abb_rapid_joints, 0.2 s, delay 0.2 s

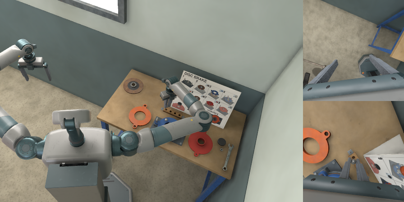R joints 97 78 -102 105 -90 85 6, 507 -532 64, 0 0 -100, 35 -94 0, 20. L joints 118 50 -103 97 -71 96 -133, 595 323 269, 0 0 -100, 0 -100 0, 128. Torso joints 671. Base. Camera -464 -218 1442, 59 -12 -80, -8 -99 8
T_ROB_R: MoveAbsJ [97.2,78.2,-101.8,105.1,-90.2,84.9,6.4], vmax, fine, tool0;
T_ROB_R: g_MoveTo 20.4;
T_ROB_L: MoveAbsJ [118.2,49.7,-103.0,97.3,-71.1,96.4,-133.3], vmax, fine, tool0;
T_ROB_L: g_MoveTo 128.0;
Set_torso [670.7];
Set_base [0.0,0.0,0.0];

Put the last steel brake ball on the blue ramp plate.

T_ROB_R: MoveAbsJ [100.6,86.6,-97.4,120.4,-88.1,92.5,13.5], vmax, fine, tool0;
T_ROB_R: g_MoveTo 17.4;
